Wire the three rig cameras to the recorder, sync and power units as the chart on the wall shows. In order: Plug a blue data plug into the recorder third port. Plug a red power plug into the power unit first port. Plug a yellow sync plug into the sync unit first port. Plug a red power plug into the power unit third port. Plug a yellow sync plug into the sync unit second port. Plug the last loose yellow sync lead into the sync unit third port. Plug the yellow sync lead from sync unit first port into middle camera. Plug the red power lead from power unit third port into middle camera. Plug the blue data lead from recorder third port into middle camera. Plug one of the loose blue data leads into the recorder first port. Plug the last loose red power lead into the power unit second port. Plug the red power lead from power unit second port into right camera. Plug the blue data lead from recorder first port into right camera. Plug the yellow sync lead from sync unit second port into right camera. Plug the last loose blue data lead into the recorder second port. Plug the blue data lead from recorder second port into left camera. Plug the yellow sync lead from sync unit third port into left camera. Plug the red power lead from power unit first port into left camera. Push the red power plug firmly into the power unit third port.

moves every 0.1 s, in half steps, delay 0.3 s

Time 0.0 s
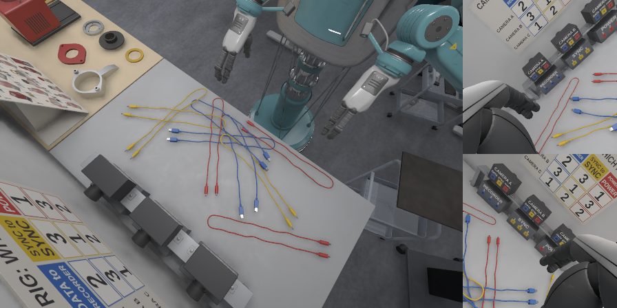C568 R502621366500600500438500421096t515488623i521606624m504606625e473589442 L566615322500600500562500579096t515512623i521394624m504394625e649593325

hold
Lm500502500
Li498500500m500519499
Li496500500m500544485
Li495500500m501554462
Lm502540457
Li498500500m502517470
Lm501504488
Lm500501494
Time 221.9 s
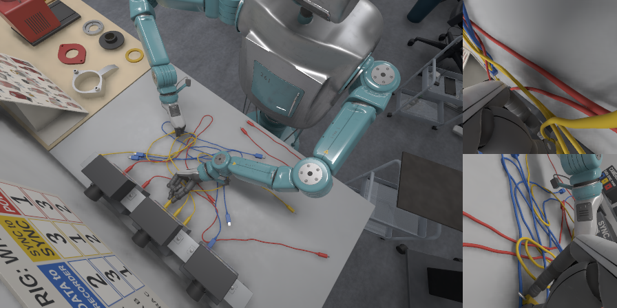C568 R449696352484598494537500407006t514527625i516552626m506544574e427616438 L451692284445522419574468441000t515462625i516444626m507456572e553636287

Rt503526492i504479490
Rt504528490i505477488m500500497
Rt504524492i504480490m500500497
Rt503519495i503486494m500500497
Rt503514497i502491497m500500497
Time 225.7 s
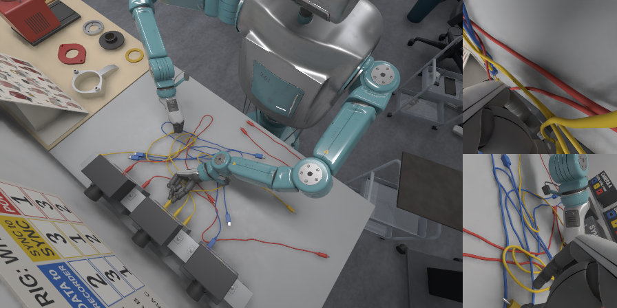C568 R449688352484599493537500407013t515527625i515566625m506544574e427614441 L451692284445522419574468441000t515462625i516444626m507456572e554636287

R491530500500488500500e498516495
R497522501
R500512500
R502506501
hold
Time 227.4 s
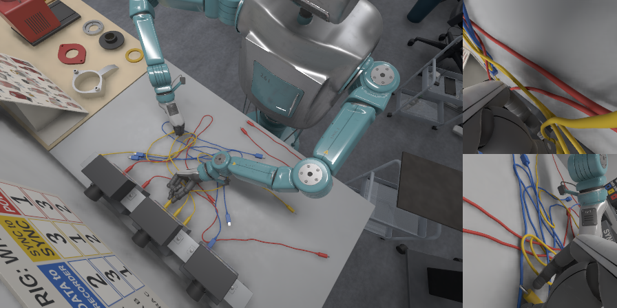C568 R448696354485598492547500412012t515528624i515566625m506544574e427617440 L451692284445522419574468441000t515462625i516444626m507456572e554636287

Rt501507499i501495500
R500506500t501507499i501495500
Rt501507499i500495500
Rt501509497i501492497m500500499
Rt503518493i503484493m500500497
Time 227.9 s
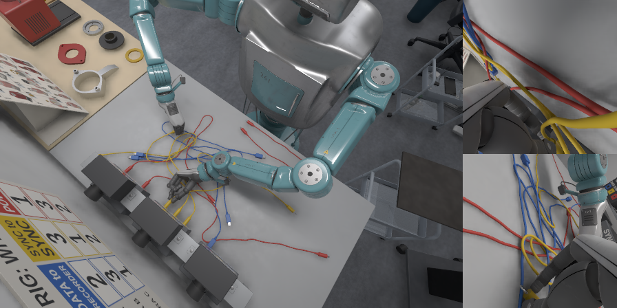C568 R448696354485598492547500412002t514534625i516559626m506544574e427617440 L451692284445522419574468441000t515462625i516444626m507456572e553636287

R497506501t504525489i505477488
R492504498t503524490i504477489m500500497
R484502492m500500497
R477498489m500500497
R473494487m500500497
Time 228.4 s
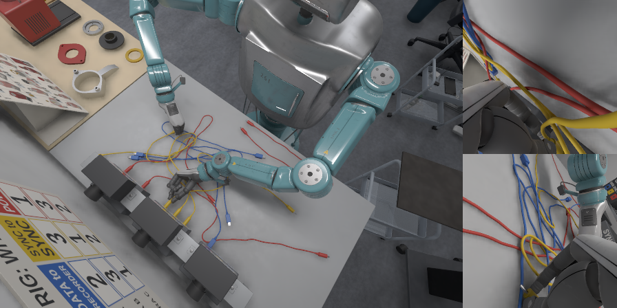C568 R448696353485598491547500412000t515536624i516557625m506544572e427617440 L451692284445522419574468441000t515462625i516444626m507456572e553636287

R476486486
R481478489t505523491m500500497
R491468496
R496464498t507523491m500500497
R500476500
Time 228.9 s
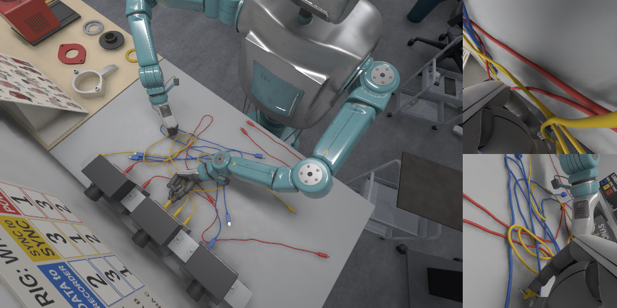C568 R442694351485599492547500412000t513537624i518557625m506544567e427616439 L451692284445522419574468441000t515462625i516444626m507456572e554636287

hold
Rm500501498
R500500500
R501500503
R513502515501504498500t507522491i502479490
R527504528501512498500i502480491
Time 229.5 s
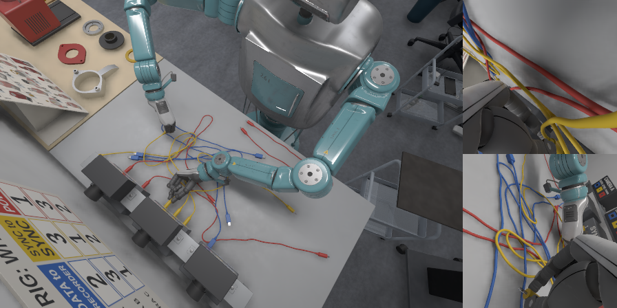C568 R441689350485599492547500412000t514537624i518557625m506545563e427614440 L451692284445522419574468441000t515462625i516444626m507456572e554636287

R537508538502520496500t507521492
R542512542503526495500t504521492i504481492
R542518542503528493500t502521492
R540522537503526493500
R530526525500520496500i498480491
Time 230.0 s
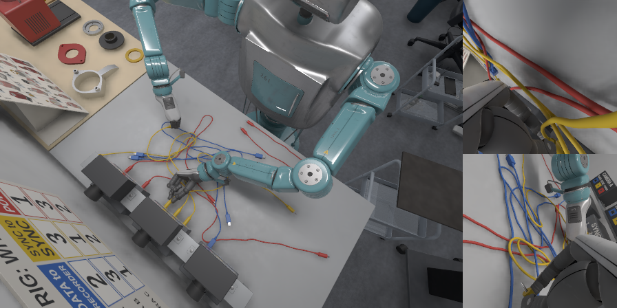C568 R446689355486599494539500408000t517536624i516557625m507545562e428615445 L451692284445522419574468441000t515462625i516444626m507456572e554636287

R517526515499512497500
R508518506501506498500t508519493
Ri503481492
Rt505514495i502487495
Rt503508497i501492497
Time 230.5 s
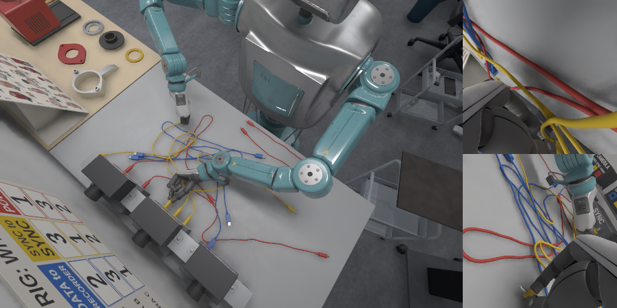C568 R455696364490599497520500402000t514537624i516557625m507545562e431620451 L451692284445522419574468441000t515462625i516444626m507456572e554636287

Rt502507498i501493498
R500502500t501506498i501494498
R500504500t501505499i501495499m500500501
R499506502t500505499i500496499m500500502
R497508501i500495499m500499503
Ri501494498
R497510501t501506498m500500501
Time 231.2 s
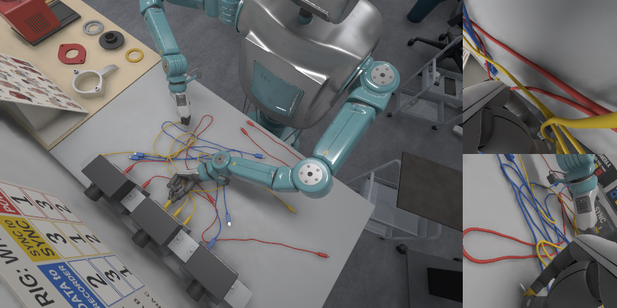C568 R456696364490599498520500402001t517536624i516558625m507545562e430620450 L451692284445522419574468441000t515462625i516444626m507456572e553636287

Rt501507498
Ri501494498
Rm500500499
hold
R496508498t500509498i501492498e497496492 Lt500498499i500502499
R488498483t501516495i502485495m500500501e492490483 Lt500499500i500501500
R480486464t502523491i504478491m500501500 Lt500501500i500499500
R479470446501504498500t502521492i504480492m500501499 Lt500501500
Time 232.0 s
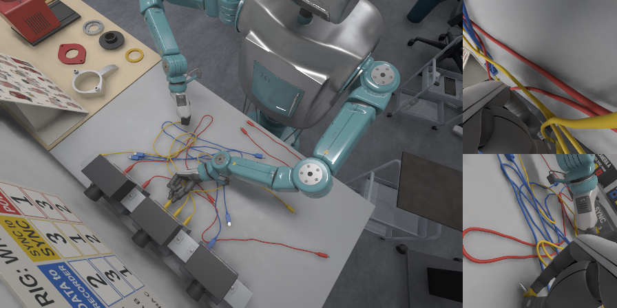C568 R456696364490599498520500402001t516535624i516558625m507544564e430620450 L451692284445522419574468441000t515461625i516444626m507456572e553636287

R484458439502510496500t501514495i502487495 Lt500502500i500498500
R490464451505522494500t501509497i499490496 Lt500502500i499497500
R492474465510536489500t503509497m500500499 L500498500t500505500i499495500
R494480471512548484500t504510497i500490496 L508488511502500501500t500510500i499490500m500500501
R497478470514556480500e492486452 L519474525505500504500m500500502
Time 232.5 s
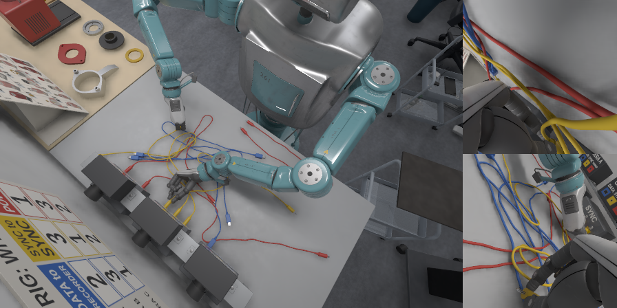C568 R452691354491600499516501401000t514537624i521556626m507545564e427617441 L451692284445522419574468441000t515463625i516442626m507456572e553636287

R497476470515560478500e494480446 L530462539515502511500
R497476470515560478500 L536454546527502517500
R498476471517560479500 L542448555537504524500
R500476471517560479500 L546444566542504529500
R501476470517560479500 L549442570545504532500e560530486
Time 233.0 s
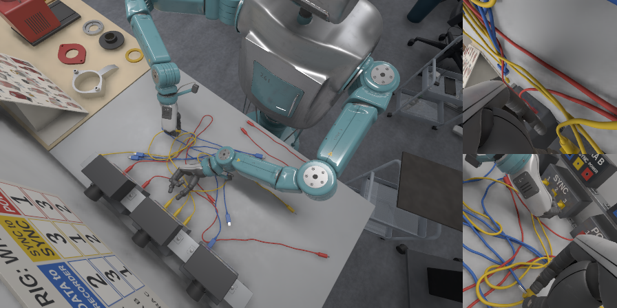C568 R451684346509599511474513404000t515536624i516557625m507545563e425614429 L455687289444524421575474439014t514473625i515432626m507456574e557635284

R500476471517560479500 L547442573545504532500
R502476472516562481500 L547446578545504530500
R503476475516562481500 L546450580545504530500
R505474476515560478500e507484461 L545452579545504532500e537560520
R507474477515560478500 L542454580543504531500e527560526
